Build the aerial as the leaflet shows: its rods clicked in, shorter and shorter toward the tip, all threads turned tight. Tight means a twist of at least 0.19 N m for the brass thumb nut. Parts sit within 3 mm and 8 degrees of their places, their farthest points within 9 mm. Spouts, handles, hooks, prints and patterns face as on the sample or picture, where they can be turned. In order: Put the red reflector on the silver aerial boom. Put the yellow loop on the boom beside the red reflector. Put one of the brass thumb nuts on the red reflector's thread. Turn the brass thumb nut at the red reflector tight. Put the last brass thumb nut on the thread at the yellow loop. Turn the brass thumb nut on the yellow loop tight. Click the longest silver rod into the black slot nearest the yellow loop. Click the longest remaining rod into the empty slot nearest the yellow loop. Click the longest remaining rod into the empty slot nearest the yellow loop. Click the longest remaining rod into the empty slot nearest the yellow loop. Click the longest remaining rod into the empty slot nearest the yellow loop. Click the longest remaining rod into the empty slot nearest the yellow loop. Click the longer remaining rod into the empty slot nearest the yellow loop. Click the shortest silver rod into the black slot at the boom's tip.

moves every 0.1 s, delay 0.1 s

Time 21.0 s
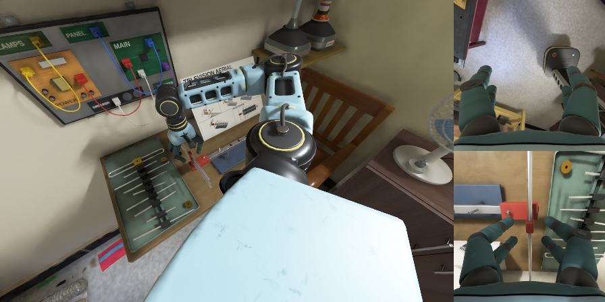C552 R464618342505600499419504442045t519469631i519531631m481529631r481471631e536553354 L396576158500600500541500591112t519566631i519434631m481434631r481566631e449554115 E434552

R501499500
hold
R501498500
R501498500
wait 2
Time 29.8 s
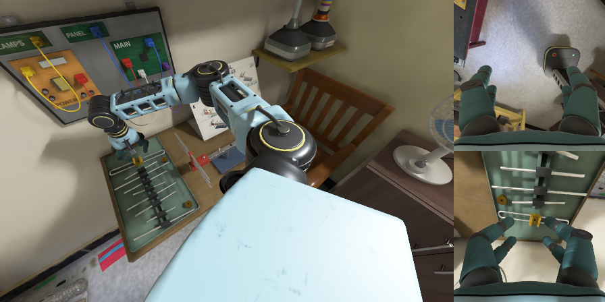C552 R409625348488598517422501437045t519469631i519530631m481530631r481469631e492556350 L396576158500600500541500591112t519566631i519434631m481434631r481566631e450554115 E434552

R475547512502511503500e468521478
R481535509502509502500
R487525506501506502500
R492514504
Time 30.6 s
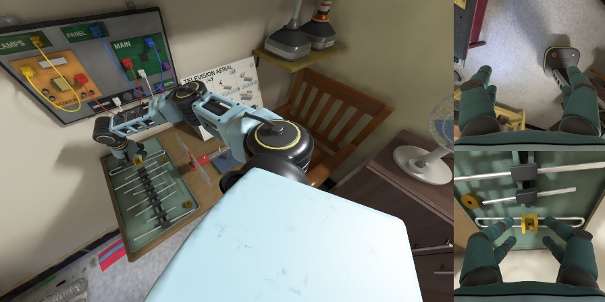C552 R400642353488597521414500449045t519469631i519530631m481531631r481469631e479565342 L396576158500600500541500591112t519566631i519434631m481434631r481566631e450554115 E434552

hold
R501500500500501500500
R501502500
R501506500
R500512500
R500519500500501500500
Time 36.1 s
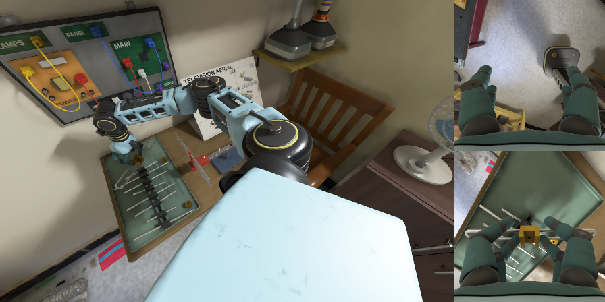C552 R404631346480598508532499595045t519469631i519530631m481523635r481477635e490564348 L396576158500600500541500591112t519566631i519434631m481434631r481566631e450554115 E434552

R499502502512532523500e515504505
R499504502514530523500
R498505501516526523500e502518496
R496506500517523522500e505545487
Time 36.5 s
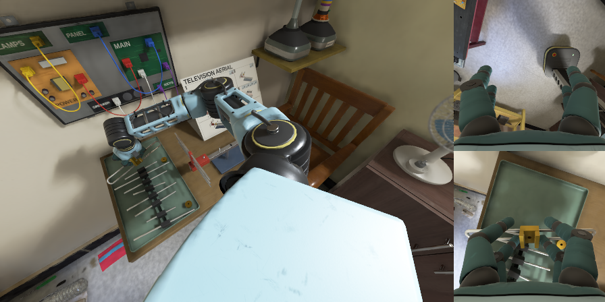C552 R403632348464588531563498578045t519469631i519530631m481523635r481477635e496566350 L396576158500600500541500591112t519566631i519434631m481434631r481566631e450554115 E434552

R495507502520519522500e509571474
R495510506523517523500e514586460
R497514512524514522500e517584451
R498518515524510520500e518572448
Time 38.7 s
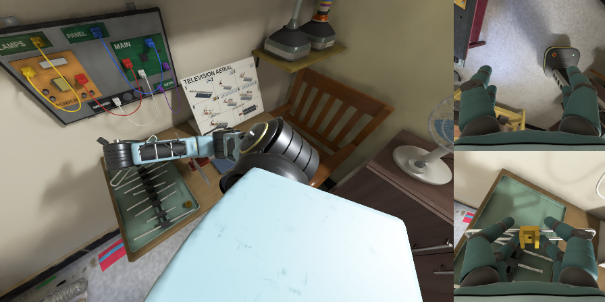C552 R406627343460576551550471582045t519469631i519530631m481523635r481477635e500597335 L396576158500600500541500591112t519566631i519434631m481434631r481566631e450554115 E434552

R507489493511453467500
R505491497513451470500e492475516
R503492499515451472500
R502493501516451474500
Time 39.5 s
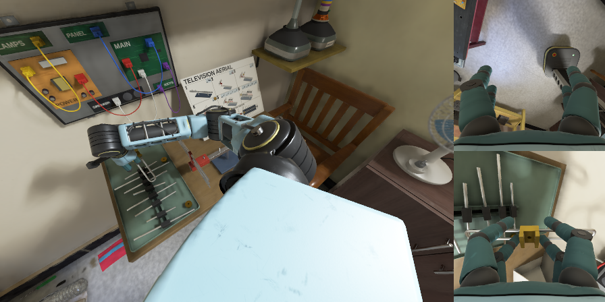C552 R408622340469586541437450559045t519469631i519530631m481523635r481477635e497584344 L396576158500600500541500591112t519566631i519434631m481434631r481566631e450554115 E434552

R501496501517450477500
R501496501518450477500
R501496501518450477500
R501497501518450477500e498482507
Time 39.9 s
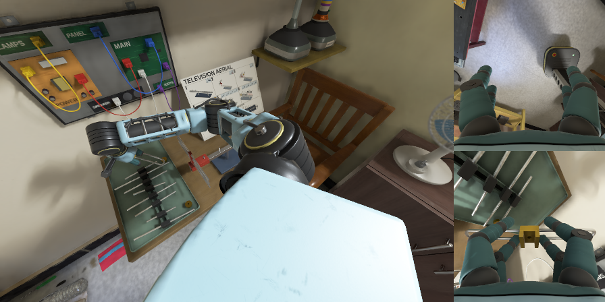C552 R408620340469586540407464507045t519469631i519530631m481523635r481477635e496579346 L396576158500600500541500591112t519566631i519434631m481434631r481566631e450554115 E434552

R502498501517451477500
R502498501516453478500
R502499501514459481500
R501499501511466485500
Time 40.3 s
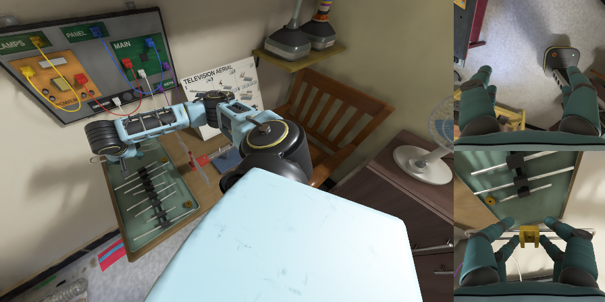C552 R408620340470586540413491452045t519469631i519530631m481523635r481477635e496574348 L396576158500600500541500591112t519566631i519434631m481434631r481566631e450554115 E434552

R501499501509474489500
R501499501507481491500
R501499500504488494500
R501499500502493497500
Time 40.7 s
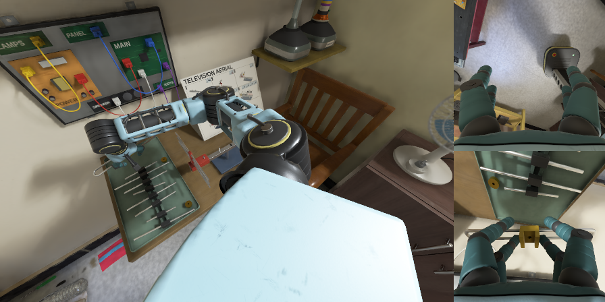C552 R408620340469587539433510427045t519469631i519530631m481523635r481477635e496571349 L396576158500600500541500591112t519566631i519434631m481434631r481566631e450554115 E434552

hold
hold
hold
hold
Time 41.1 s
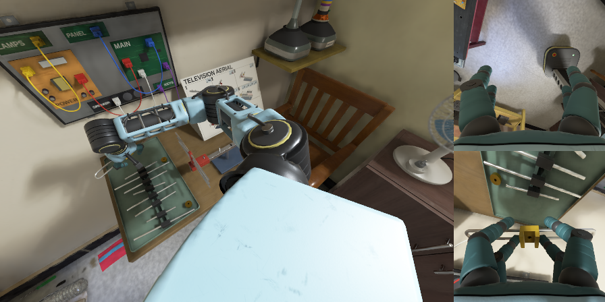C552 R408620340469587539438513423045t519469631i519530631m481523635r481477635e496571349 L396576158500600500541500591112t519566631i519434631m481434631r481566631e450554115 E434552

R501500500502495498500
R501500500504490496500
R501500501507482492500
R502500501509475489500
R502499501512466485500
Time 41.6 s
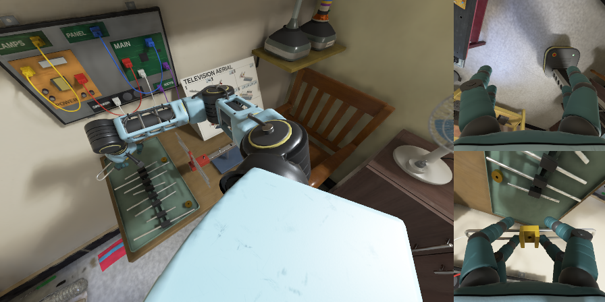C552 R408620340469587539445518418045t519469631i519530631m481523635r481477635e496570349 L396576158500600500541500591112t519566631i519434631m481434631r481566631e450554115 E434552

R502500501514459482500
R501501500515455480500
R501501500516453479500
R501501501517452479500
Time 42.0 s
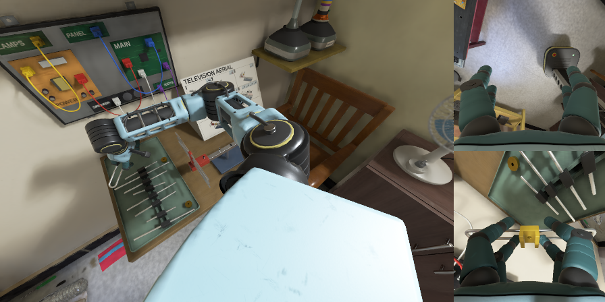C552 R408620340469587539486536408045t519469631i519530631m481523635r481477635e496568350 L396576158500600500541500591112t519566631i519434631m481434631r481566631e450554115 E434552

R501502501517451479500e498488502
R501502501518451479500
R501503502520451480500
R500504503522452481500
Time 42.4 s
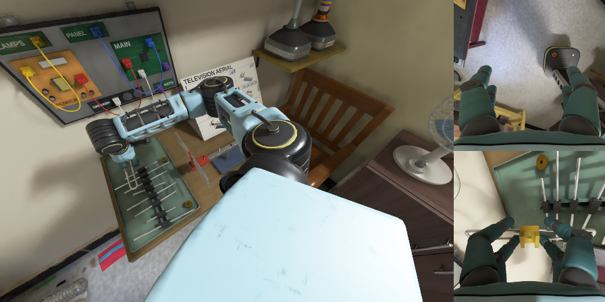C552 R408621341469587538542549423045t519469631i519530631m481523635r481477635e495565350 L396576158500600500541500591112t519566631i519434631m481434631r481566631e450554115 E434552

R498505505524453482500
R496505508527454482500
R494506510529455483500
R492507513532457483500
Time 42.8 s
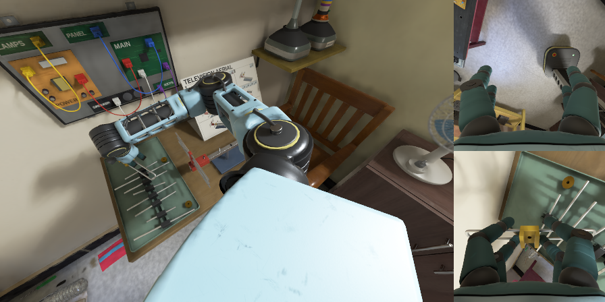C552 R408622342466584543581549469045t519469631i519530631m481523635r481477635e494563351 L396576158500600500541500591112t519566631i519434631m481434631r481566631e450554115 E434552

R490509516534459483500
R488512519536463484500
R486514520537466485500e486497494
R487516520535472487500e484501492
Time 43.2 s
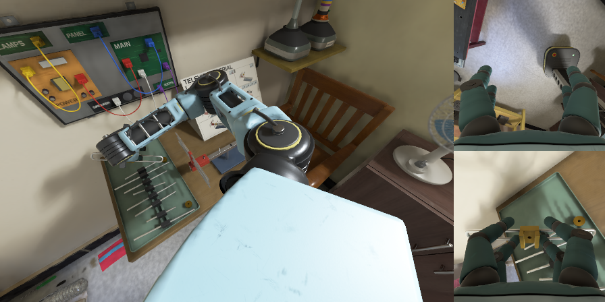C552 R404625347459573554591533524045t519469631i519530631m481523635r481477635e492562350 L396576158500600500541500591112t519566631i519434631m481434631r481566631e450554115 E434552

R488517518530477489500
R492518513522485493500
R495516508513491496500
R499511504
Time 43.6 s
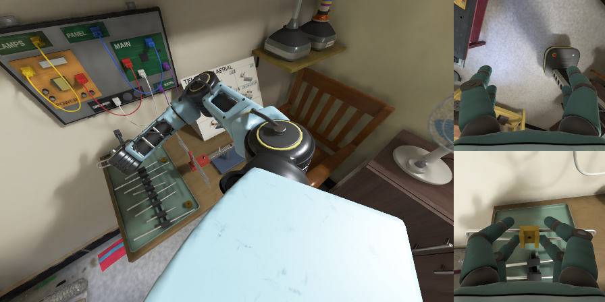C552 R400630353452559565583507555045t519469631i519530631m481523635r481477635e488563348 L396576158500600500541500591112t519566631i519434631m481434631r481566631e450554115 E434552

hold
R501502500501499500500
hold
hold
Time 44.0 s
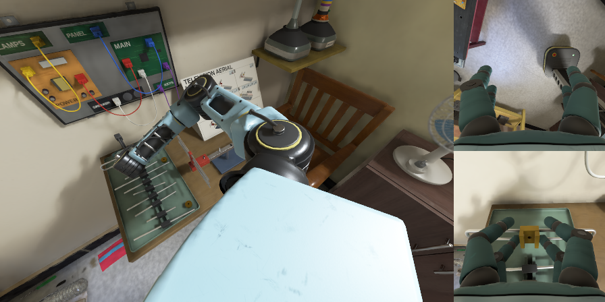C552 R399633354450556566581503559045t519469631i519530631m481523635r481477635e487564347 L396576158500600500541500591112t519566631i519434631m481434631r481566631e450554115 E434552

hold
R501504500502500501500
R501509500504500502500
R501517499506500504500
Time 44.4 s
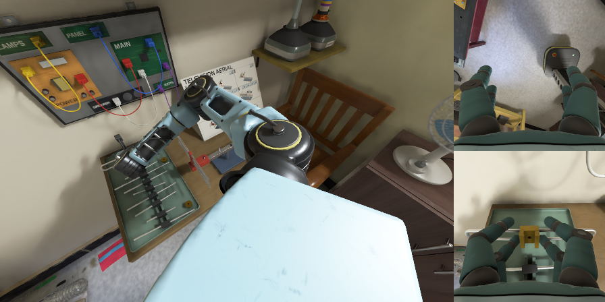C552 R399634354450555566581502559045t519469631i519530631m481523635r481477635e486564347 L396576158500600500541500591112t519566631i519434631m481434631r481566631e450554115 E434552

R501523499508500505500
R502525498508500505500
R502524498507500504500
R502520498
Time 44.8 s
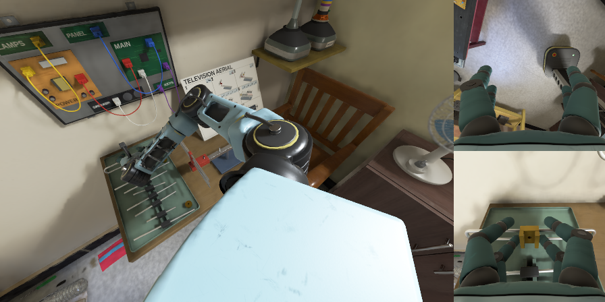C552 R399640354448548571581501559045t519469631i519530631m481523635r481477635e484569344 L396576158500600500541500591112t519566631i519434631m481434631r481566631e450554115 E434552

R502516500
R501511500
R501507500
R501504500
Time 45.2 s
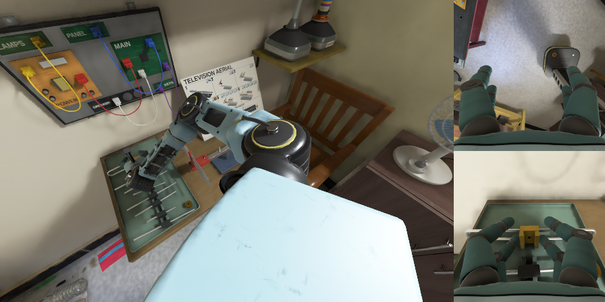C552 R399646354447545572581501559045t519469631i519530631m481523635r481477635e482573341 L396576158500600500541500591112t519566631i519434631m481434631r481566631e450554115 E434552

hold
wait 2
Rm500491498r500509498
Rm500497499r500503499
Rt500499500i500501500m500501500r500499500
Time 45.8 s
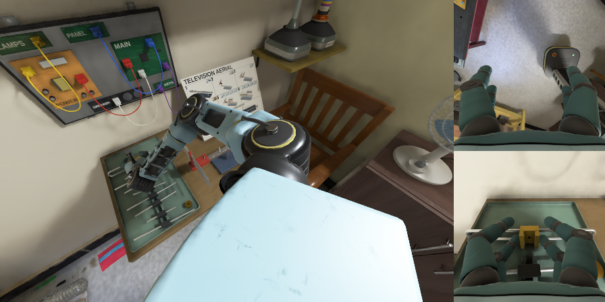C552 R399646354447545572581501559045t519469631i519530631m481523635r481477635e482574341 L396576158500600500541500591112t519566631i519434631m481434631r481566631e450554115 E434552

Rt500496500i500504500m500503500r500497500
Rt500494500i500506500m500505499r500495499
Rt500496500i500505500m500514496r500486496
Rt500501500i500499500m500510496r500490496
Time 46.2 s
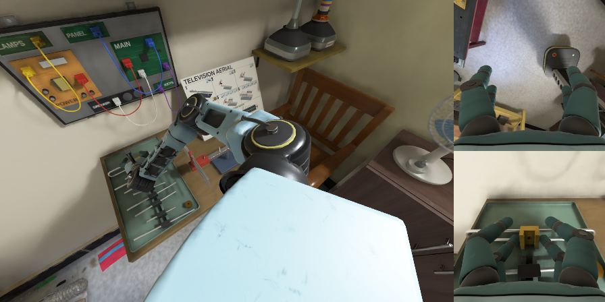C552 R399646354447545572581501559051t519466631i519533631m481526635r481474635e482574341 L396576158500600500541500591112t519566631i519434631m481434631r481566631e450554115 E434552

Rt500504500i500497500m500505497r500495497
Rm500499499r500501499
Rm500497500r500502499
Rr500502500
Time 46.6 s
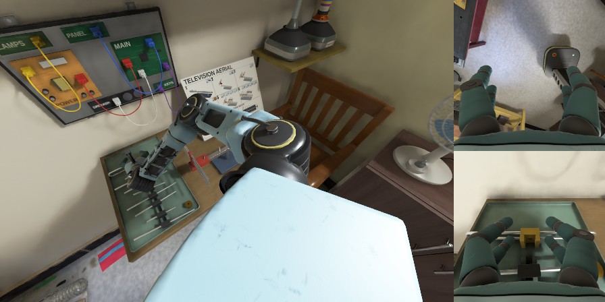C552 R399646354447545572581501559048t519468631i519533631m481534631r481466632e482574341 L396576158500600500541500591112t519566631i519434631m481434631r481566631e450554115 E434552

hold
Rr500501500
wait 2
R502497499
R504495497499501501500
R506490494496502501500
R508487492493504502500
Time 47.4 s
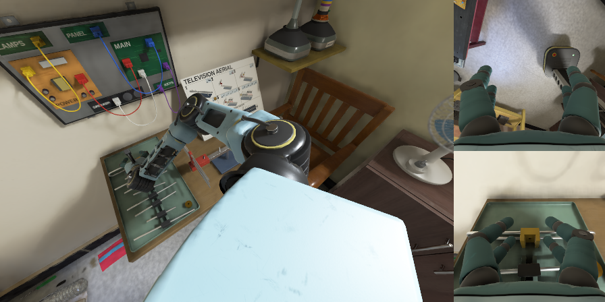C552 R399646353447545572581501559048t519468631i519532631m481532631r481468631e482573341 L396576158500600500541500591112t519566631i519434631m481434631r481566631e450554115 E434552

R509485492488506504500
R509486494484508505500
R507486496479511507500
R505487499475514507500
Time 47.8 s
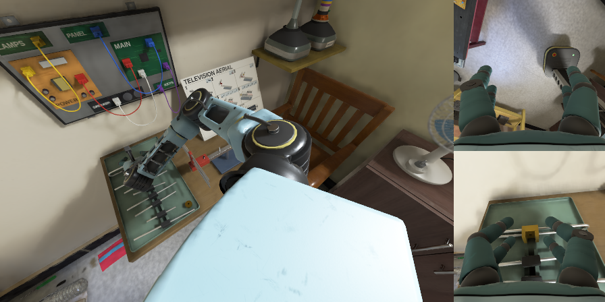C552 R402642351449551570584510554048t519468631i519532631m481532631r481468631e485571344 L396576158500600500541500591112t519566631i519434631m481434631r481566631e450554115 E434552

R504488501472518507500
R503489503469521507500
R502491504468523507500
R501492506468525507500
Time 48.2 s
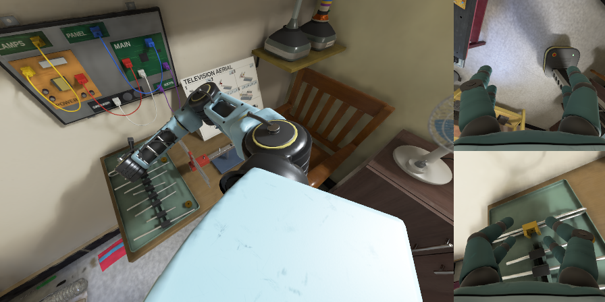C552 R403639351456566561590529533048t519468631i519532631m481532631r481468631e489569347 L396576158500600500541500591112t519566631i519434631m481434631r481566631e450554115 E434552

R500493507469527505500
R500494508469529504500
R499496508470530502500
R499497509472531501500
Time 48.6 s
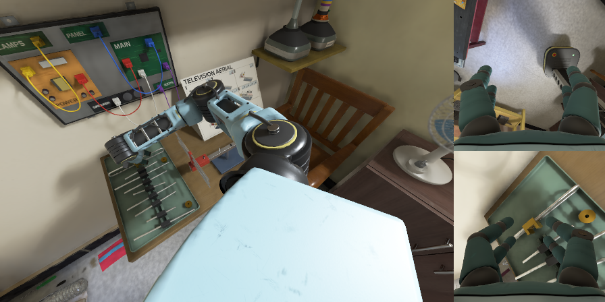C552 R403637352467582547591540494048t519468631i519532631m481532631r481468631e491567348 L396576158500600500541500591112t519566631i519434631m481434631r481566631e450554115 E434552

R499499509473531499500
R499500510474532498500
R498502509476531497500
R498503509479530496500
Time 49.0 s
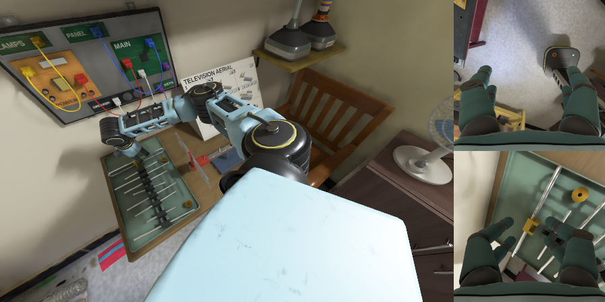C552 R403637355480594529582532453048t519468631i519532631m481532631r481468631e488568347 L396576158500600500541500591112t519566631i519434631m481434631r481566631e450554115 E434552

R498504508483526495500
R499506506487521495500
R500507504491515496500
R501507503494510498500
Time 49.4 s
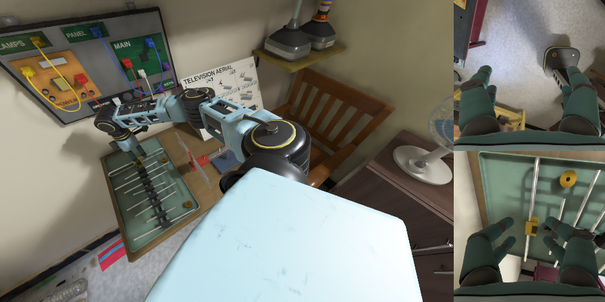C552 R402638357491599513565516425048t519468631i519532631m481532631r481468631e482569342 L396576158500600500541500591112t519566631i519434631m481434631r481566631e450554115 E434552

R501505502497506499500
hold
hold
hold
